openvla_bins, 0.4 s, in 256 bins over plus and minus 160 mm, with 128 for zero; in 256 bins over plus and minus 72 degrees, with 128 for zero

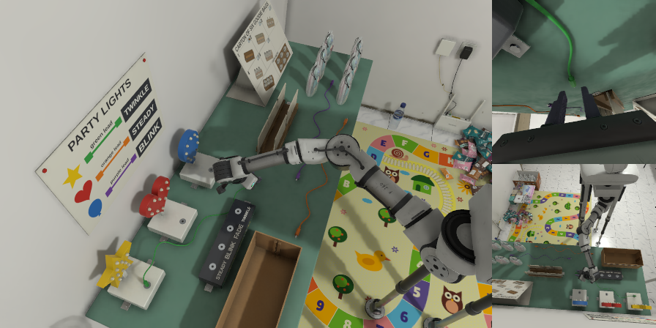R 32 47 1287, 45 11 89, -70 -58 42, 28. Base. Camera 1105, 0 -59 -80

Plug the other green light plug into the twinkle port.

130 137 144 128 128 128 66 128 128 128
